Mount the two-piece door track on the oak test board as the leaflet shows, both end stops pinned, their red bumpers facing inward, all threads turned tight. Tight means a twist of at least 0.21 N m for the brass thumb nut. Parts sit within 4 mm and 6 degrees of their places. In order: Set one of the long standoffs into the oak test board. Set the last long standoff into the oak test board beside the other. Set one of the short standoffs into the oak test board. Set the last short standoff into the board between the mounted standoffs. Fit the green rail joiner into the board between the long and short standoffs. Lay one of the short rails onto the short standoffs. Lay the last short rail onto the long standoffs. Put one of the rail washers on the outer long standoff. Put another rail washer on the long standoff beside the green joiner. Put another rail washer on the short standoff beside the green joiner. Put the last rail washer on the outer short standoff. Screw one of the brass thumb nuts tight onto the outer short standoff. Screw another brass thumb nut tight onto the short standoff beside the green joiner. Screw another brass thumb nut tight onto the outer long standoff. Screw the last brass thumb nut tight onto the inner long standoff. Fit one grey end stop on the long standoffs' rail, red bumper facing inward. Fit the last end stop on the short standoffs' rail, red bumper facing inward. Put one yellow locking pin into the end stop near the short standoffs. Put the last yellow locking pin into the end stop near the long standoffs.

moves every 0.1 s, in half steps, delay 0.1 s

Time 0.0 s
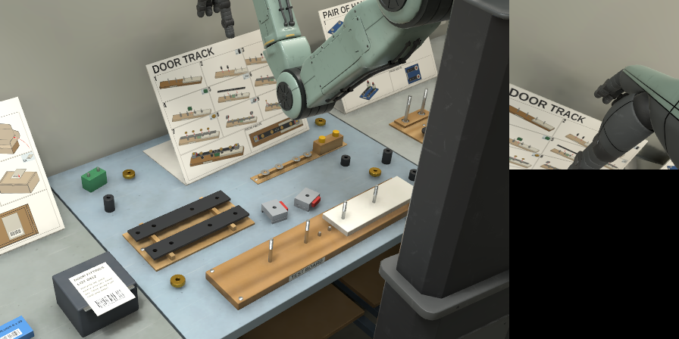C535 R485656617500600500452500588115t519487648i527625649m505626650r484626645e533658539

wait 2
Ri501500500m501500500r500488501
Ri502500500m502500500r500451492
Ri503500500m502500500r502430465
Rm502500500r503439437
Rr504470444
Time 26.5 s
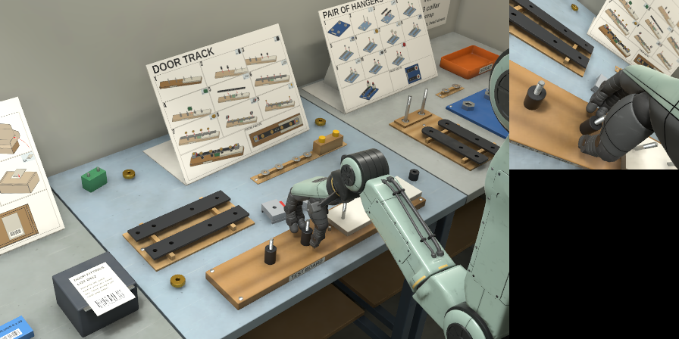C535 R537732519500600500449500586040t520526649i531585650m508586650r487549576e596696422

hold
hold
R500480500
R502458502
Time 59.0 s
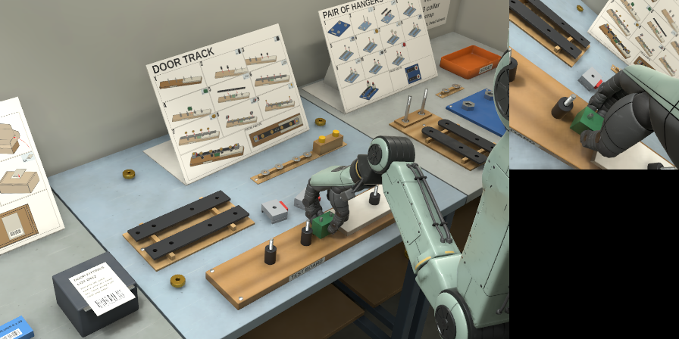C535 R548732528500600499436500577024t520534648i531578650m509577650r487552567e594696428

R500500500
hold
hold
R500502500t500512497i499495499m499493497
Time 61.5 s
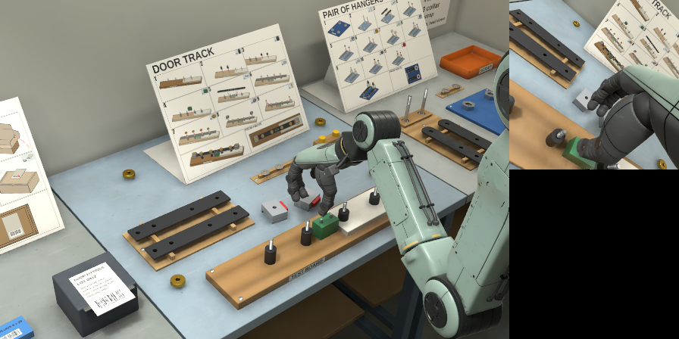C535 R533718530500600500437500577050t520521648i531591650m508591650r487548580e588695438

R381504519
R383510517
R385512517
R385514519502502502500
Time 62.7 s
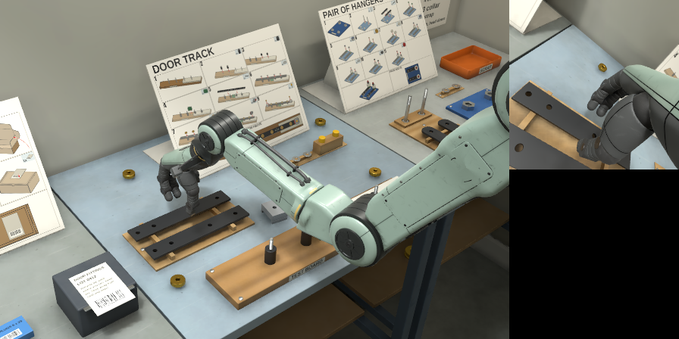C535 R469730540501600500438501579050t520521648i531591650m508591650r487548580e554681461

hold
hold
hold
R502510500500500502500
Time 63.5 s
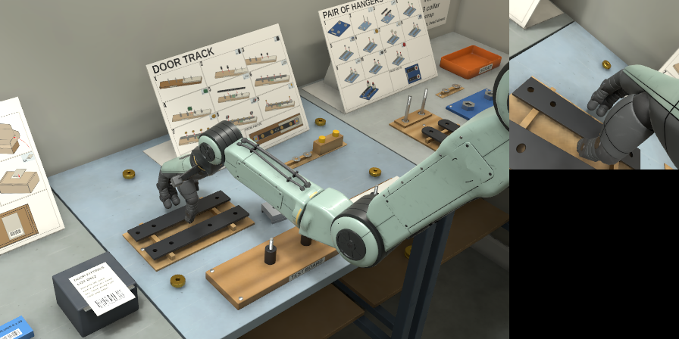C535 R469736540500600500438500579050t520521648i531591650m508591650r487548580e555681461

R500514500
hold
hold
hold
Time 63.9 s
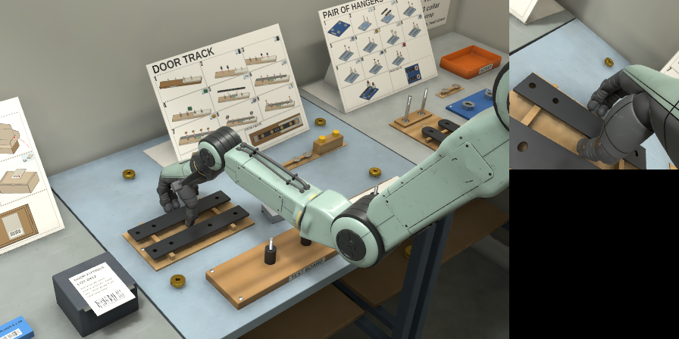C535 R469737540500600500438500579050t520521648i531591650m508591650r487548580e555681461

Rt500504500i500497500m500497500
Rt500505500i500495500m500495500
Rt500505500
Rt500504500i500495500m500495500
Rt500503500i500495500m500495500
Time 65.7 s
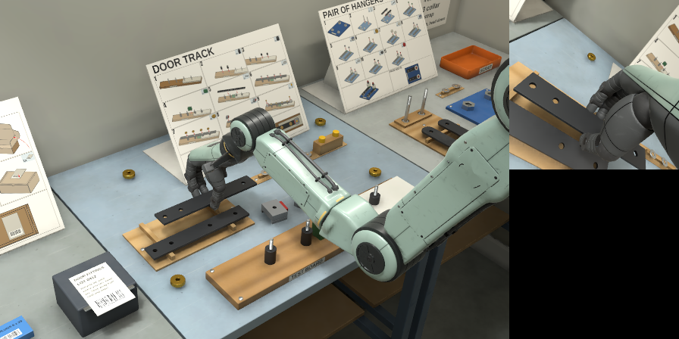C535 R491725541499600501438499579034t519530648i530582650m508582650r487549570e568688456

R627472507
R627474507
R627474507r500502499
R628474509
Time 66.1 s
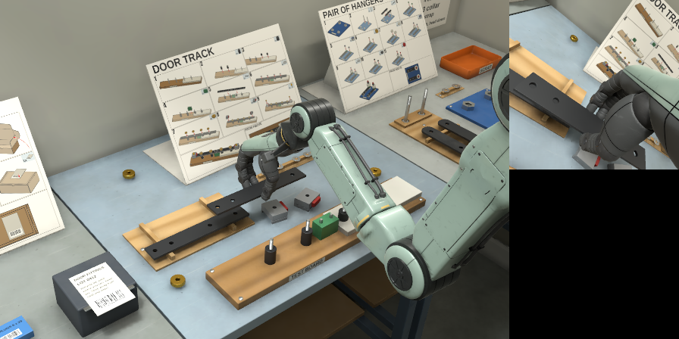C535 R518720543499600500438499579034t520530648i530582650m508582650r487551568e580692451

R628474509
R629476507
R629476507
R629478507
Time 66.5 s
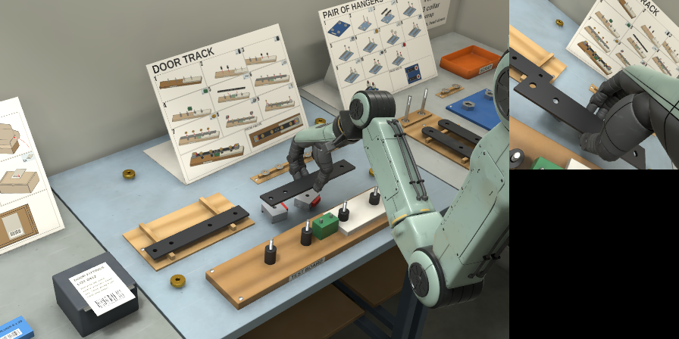C535 R547715545499600500438499579034t520530648i530582650m508582650r487552567e589693448

R623486508
R614500509
R588516506
R550528503
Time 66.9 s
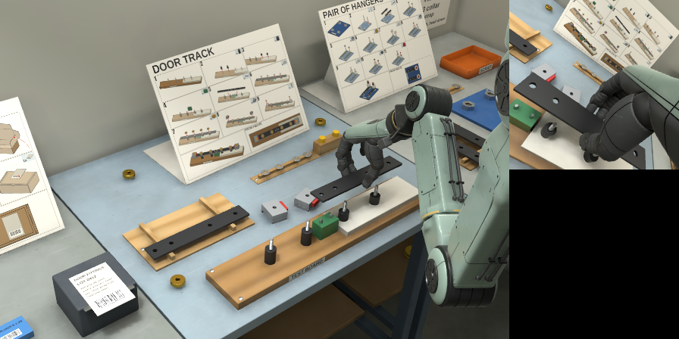C535 R570715547499600500438499578034t520530648i530582650m508582650r487552567e594694448

R520526502
R504512499
hold
R500496500
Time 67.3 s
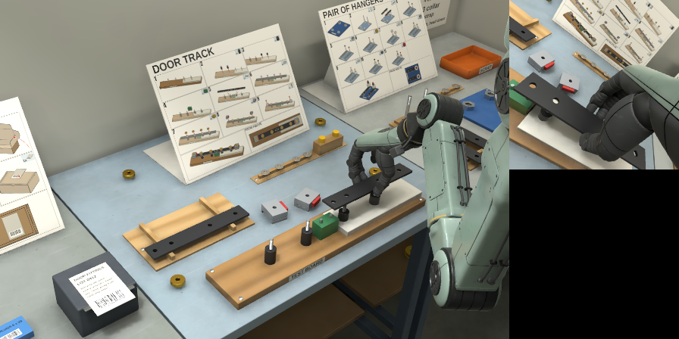C535 R573719547499600500438500579034t520530648i530582650m508582650r487552567e595694447

hold
hold
R498504500
R498512500500498498500
R498516500
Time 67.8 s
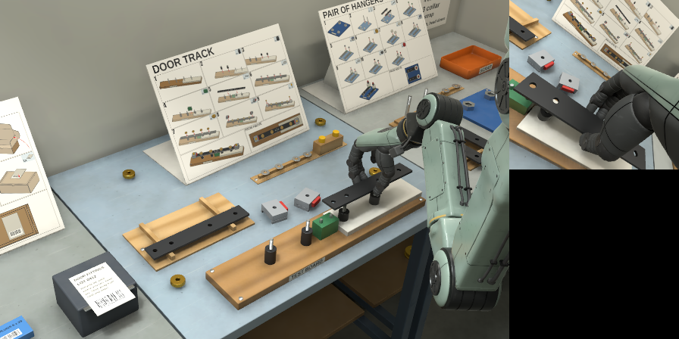C535 R573720547500600500438500578034t520530648i530582650m508582650r487552567e595694446

R500518500
R500522498
R500522500
R500518500
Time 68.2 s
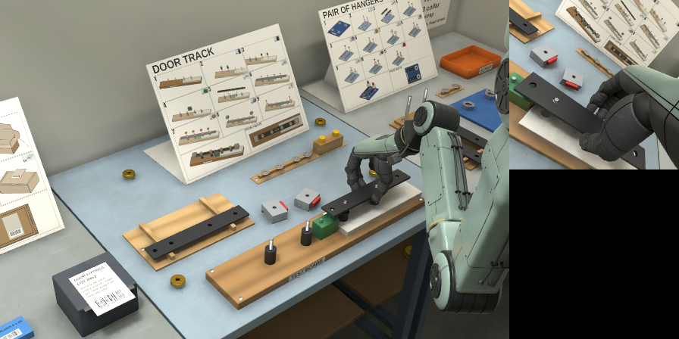C535 R573725547500600500437500578034t520530648i530582650m508582650r487552567e595694445

R500514498
R500506498
hold
hold
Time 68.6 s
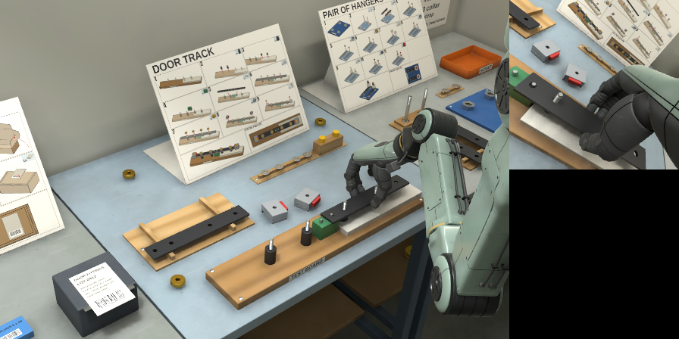C535 R573728547500600500437500578034t520530648i530582650m508582650r487552567e595695444

R500500500t501519496i499490498m500490497
Rt499500500i500499500m500499500
Rt500499500i500501500m500501500
hold
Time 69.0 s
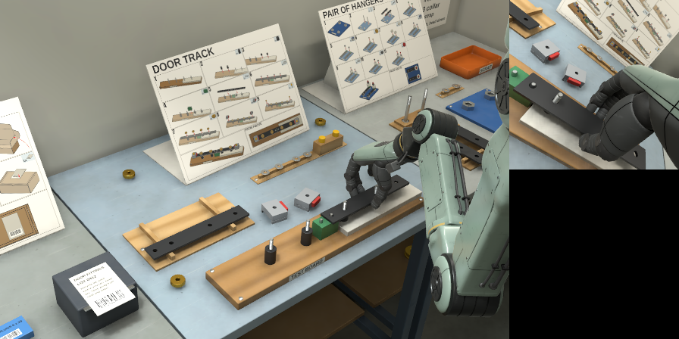C535 R573728547500600500437500578037t519527648i530583650m508583650r487552567e595694444

Rt500500499i500501500m500501500
Ri500501500m500501500
Rt500496500i500505500m500505500r500500501
Rt500493501i500508500m500508500r500498505
Rt500494501i500506500m500506500r500499506
Rt500497501i500502500m500502500r500499506
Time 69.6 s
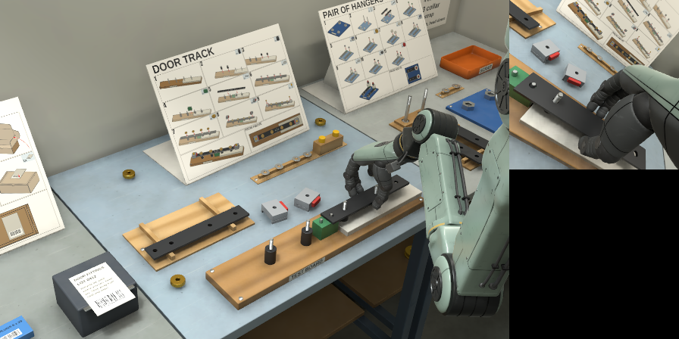C535 R573728547500600500437500578049t519522648i530590650m508590650r487551570e595695444

Rr500499506
Rt500501500r500498505
Rr500498505
hold
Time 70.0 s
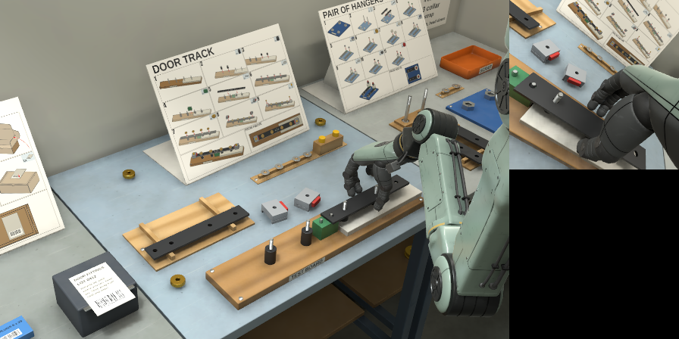C535 R573728547500600500437500578051t519521649i530591650m508591650r487549577e595695444

hold
R500482500
R498464500
R485446495
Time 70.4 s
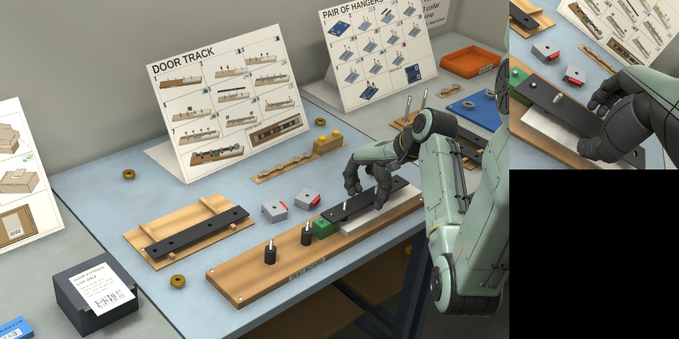C535 R573725547500600500437500578050t519522649i530591650m508591650r487548580e595694445

R463440491
R429460487
R398490479
R385508475
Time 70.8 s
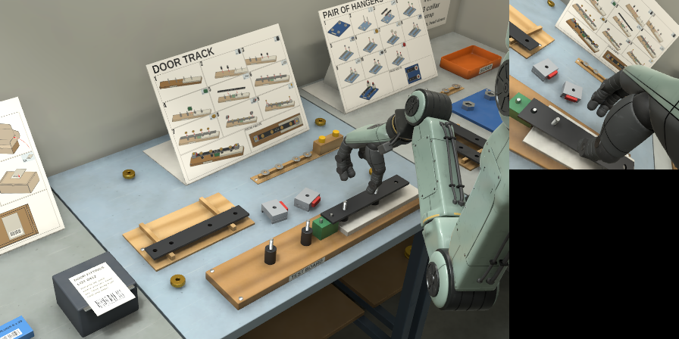C535 R558716544501600500438501578050t519522649i530591650m508591650r487548580e591694446

R383514474
R385518475
R387520475
R386518477
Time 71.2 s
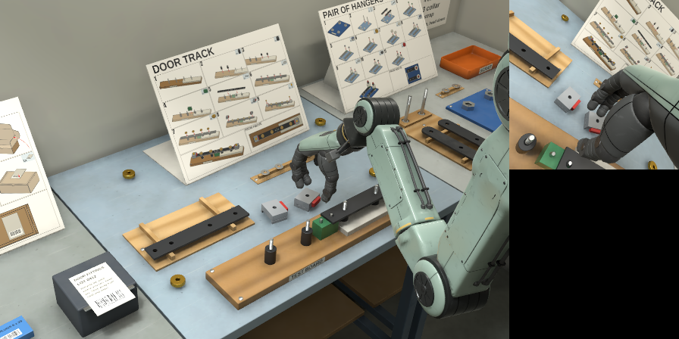C535 R536719539501600500438501578050t519522649i530591650m508591650r487548580e586694444

R384520477
R385520475502502502500
R385518475
R387518475
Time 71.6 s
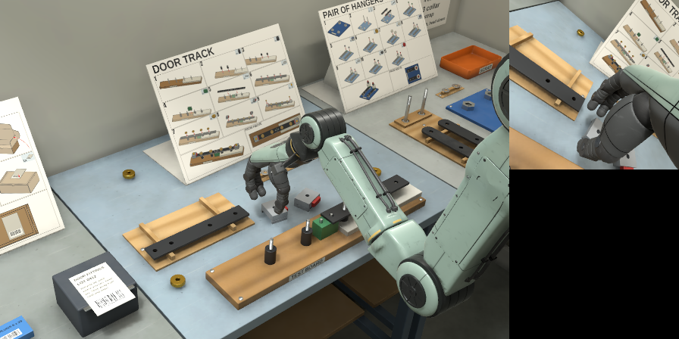C535 R510723533501600500438501579050t519522649i530591650m508591650r487548580e578693446

R389520475
R396522479
R410522483
R437520486
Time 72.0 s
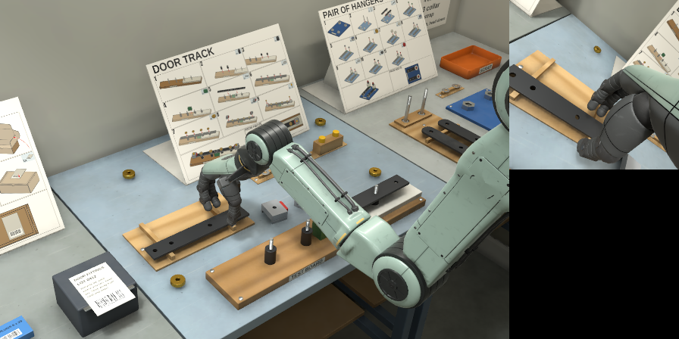C535 R487728528501600500438501579050t519522649i530591650m508591650r487548580e568690449

R463518491
R484510497
R498504502500500502500
hold
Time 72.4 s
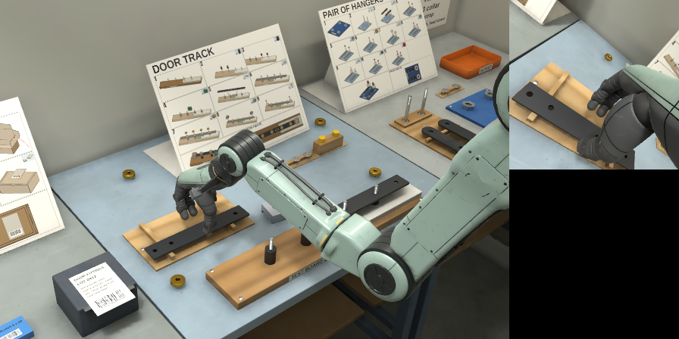C535 R479731526501600500438500579050t519522649i530591650m508591650r487548580e566689450

hold
R500508498
R502518498
R502522498500498502500
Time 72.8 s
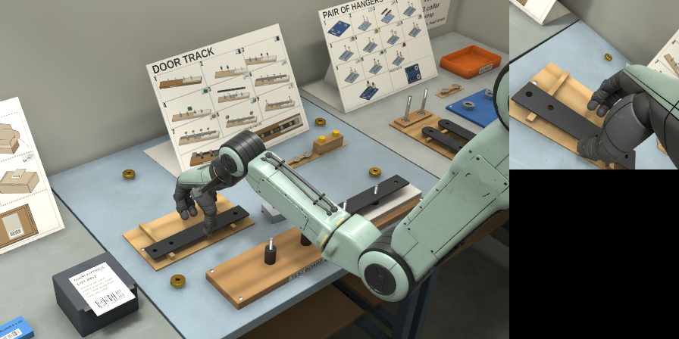C535 R479732526500600500438500579050t519522649i530591650m508591650r487548580e566689449

R500522500
R500518502500500500500
R500512500
R500506500
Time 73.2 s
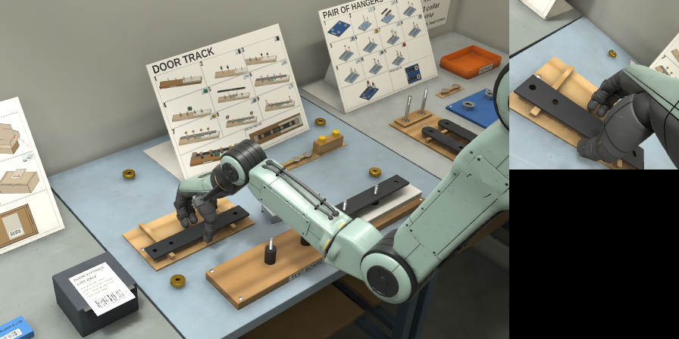C535 R480737526500600500438500578050t519522649i530591650m508591650r487548580e567690449

hold
hold
hold
Rt500504500i500496500m500496500
Rt500505500i500495500m500495500
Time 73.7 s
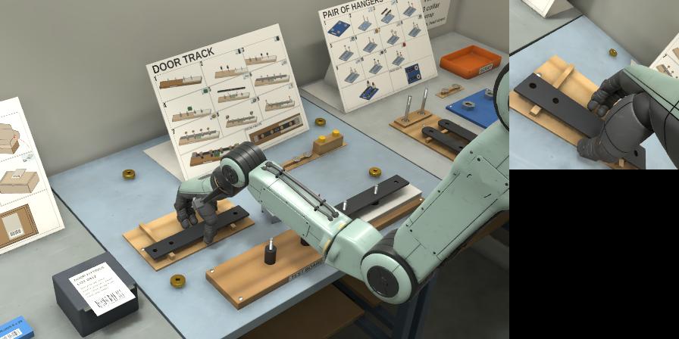C535 R480737526500600500438500578049t519522649i530590650m508590650r487548580e567690449

Rt500505500i500494500m500495500
Rt500505500i500494500m500495500
Rt500504500i500494500m500495500
Rt500504500i500499500m500494500
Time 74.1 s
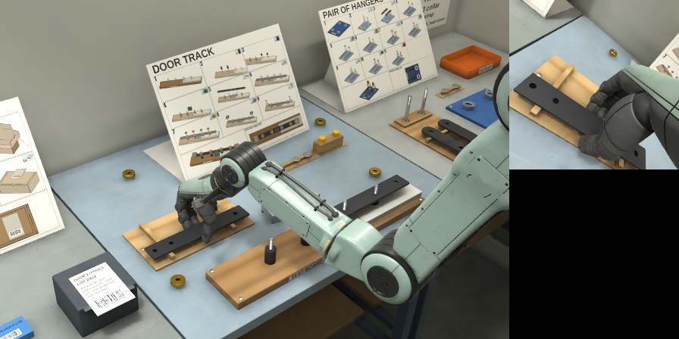C535 R480737526500600500438500578037t519527649i531584651m508584650r487548580e567690449

Rt501507499i500496499m500496499
Rt502522494i499489497m500491496r500500497
Rt503536488i498482495m500484493r500500496
Rt504538486i498481494m499482492
R500492500t504539486i498479494m499481493r500500496
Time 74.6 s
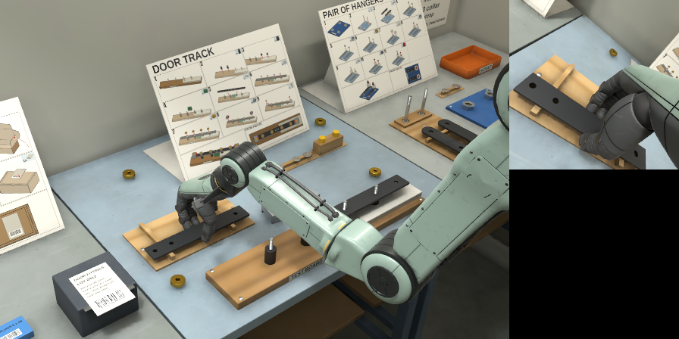C535 R480737526500600500438500578034t520530648i531583650m508583650r487548576e567690449

R500478500t504538486
R503470505500488500500r500500497
R511472508500470500500r500501497
R517478509500456500500
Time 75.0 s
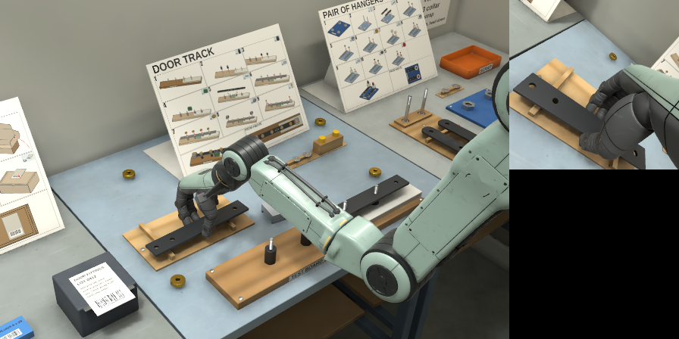C535 R481733526500600500430500571033t520530649i531583650m508583650r487549572e567689450

R520484512500448500500r500501497
R520490514500444502500
R520494512500444502500r500501497
R520494512500444500500
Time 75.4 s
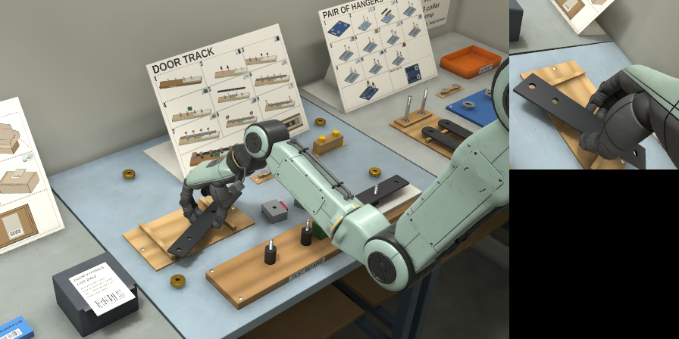C535 R485731529499600500407499537033t520530649i531583650m508583650r487550569e569688457

R520496512500444500500
R520496512498444500500r500502499
R520496512498444500500
R520496512500444500500
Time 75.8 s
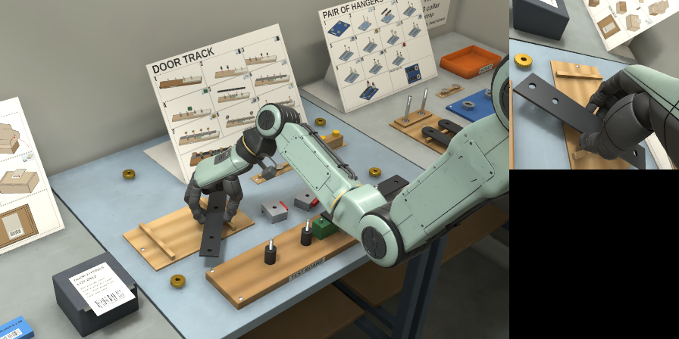C535 R489731532499600500400499495033t520530649i531583650m508583650r487552567e567683467

R522498512500444498500
R522498512500446498500
R520500512500446500500
R517504509500452500500
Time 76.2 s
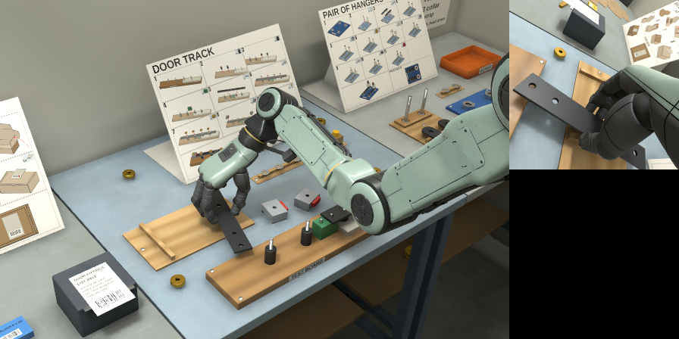C535 R494732534500600500411500454033t520530649i531582650m508583650r487552567e563675479

R513508506498462500500
R509506504498478500500
R504500503500492498500
hold
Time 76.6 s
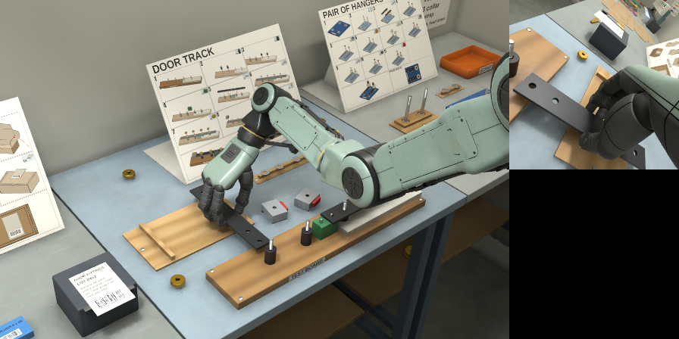C535 R496733536500600499422500438033t520530649i531582650m508583650r487552567e560669485

hold
hold
R500506500
R500512500
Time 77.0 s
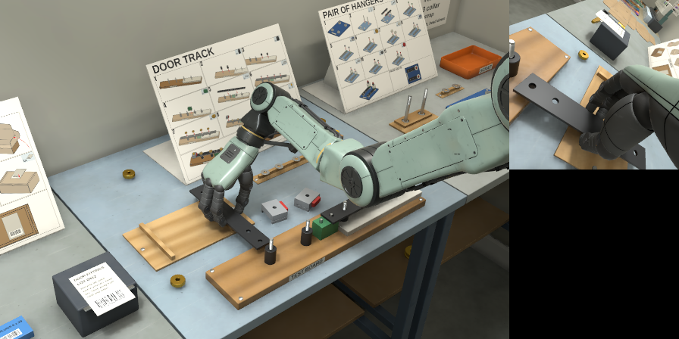C535 R496734536500600500421500438033t520530649i531582650m508583650r487552567e560669485

R500514498
R500512498502500500500
hold
hold
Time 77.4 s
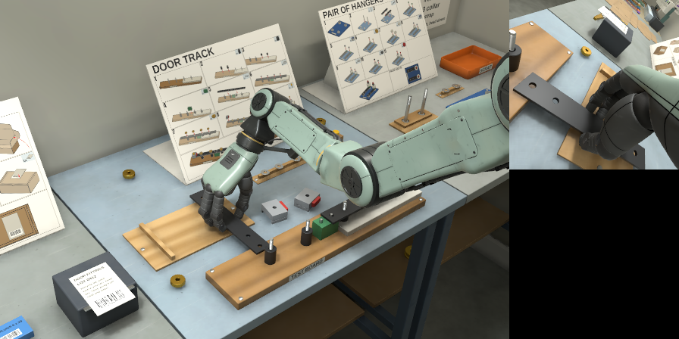C535 R496737535500600500422500438033t520530649i531582650m508583650r487552567e560669485

R500500500
hold
R500502500t503529491i498484496m499485495
Rt501510498i499494499m500495499
Rt500499500i500501500m500501500
hold
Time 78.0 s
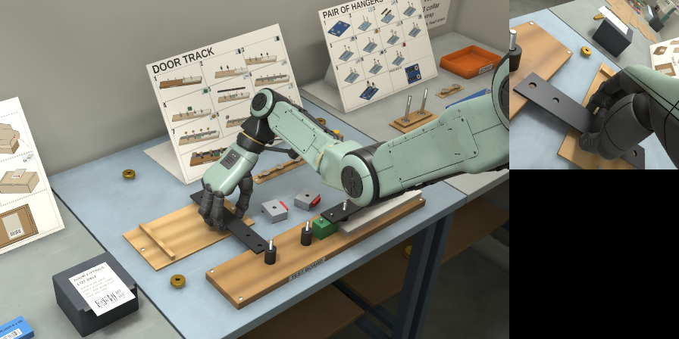C535 R496737536500600500422500438036t520528649i531583650m508583650r487552567e559669485

Ri500501500m500501500
Rt500500499i500501500m500501500
Rt500498500i500503500m500503500
Rt500494500i500507500m500507500r500498503
Rt500492500i500507500m500507500r500497507
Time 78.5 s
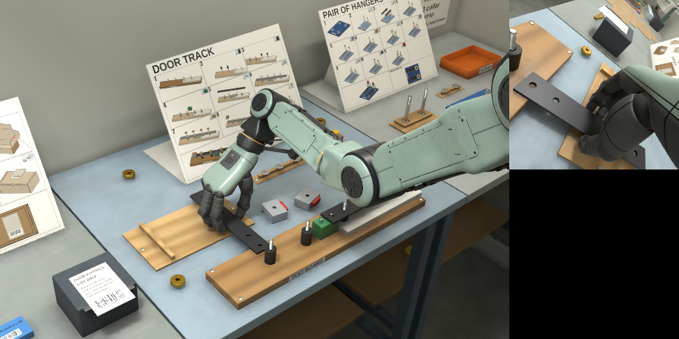C535 R496737535500600500422500438043t519525649i531587650m508587650r487552568e559669485

Rt500495500i499504500m500504500r500497508
Rt500499500r500498508
Rr500499506
Ri500499500
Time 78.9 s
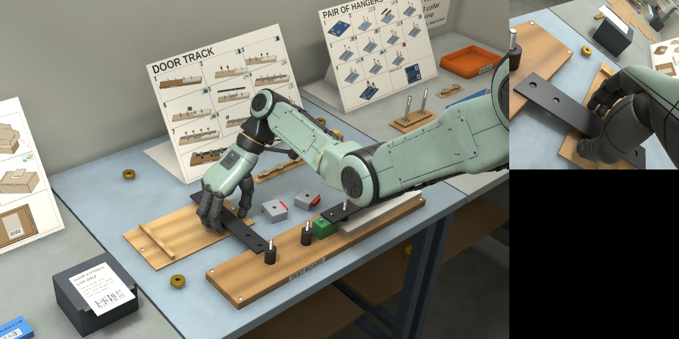C535 R496737535500600500422500438051t519521649i531591650m508592650r487548578e559669485

hold
hold
R500480500
R500462500500506500500
R502466500500526500500
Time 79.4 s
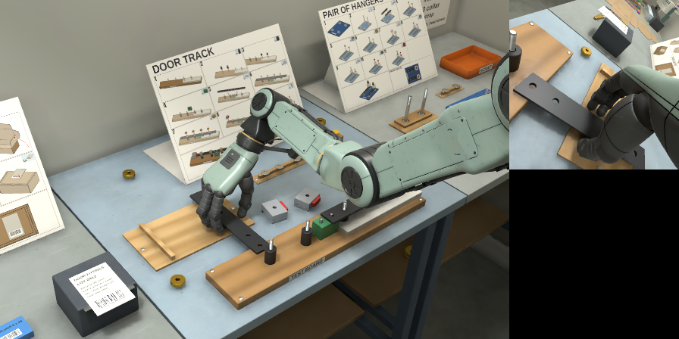C535 R496734536500600501421500438051t519521649i531591650m508592650r487548579e560670484

R502480498500544500500
R500490498500554500500
R500494500500556502500
R500498500500556502500
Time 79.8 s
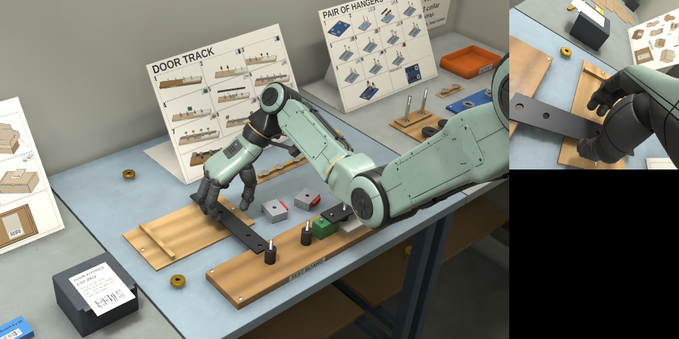C535 R496730536500600501405501468051t519521649i531591650m508592650r487548579e566679474

R500500500500556500500
R500502500500556500500
R500502498500556500500
R500502498500556500500
